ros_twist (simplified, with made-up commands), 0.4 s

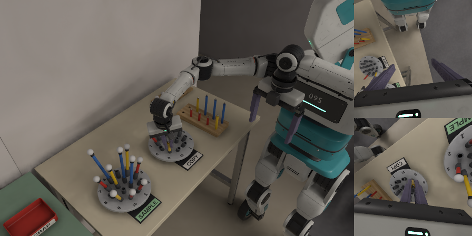R 536 -364 127, -22 -13 -97, 87 -48 -13, 11. L 372 -29 356, 0 0 -100, 0 100 0, 128. Base. Camera 1049 285 988, -50 -57 -65, -75 66 0

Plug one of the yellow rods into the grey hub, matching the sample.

right_twist: {linear: {x: -0.008, y: -0.008, z: -0.022}, angular: {x: 0.00, y: 0.00, z: 0.00}}
right_gripper: {position: 0.000}
left_twist: {linear: {x: 0.000, y: 0.000, z: 0.000}, angular: {x: 0.00, y: 0.00, z: 0.00}}
left_gripper: {position: 0.128}
cmd_vel: {linear: {x: 0.000, y: 0.000}, angular: {z: 0.000}}
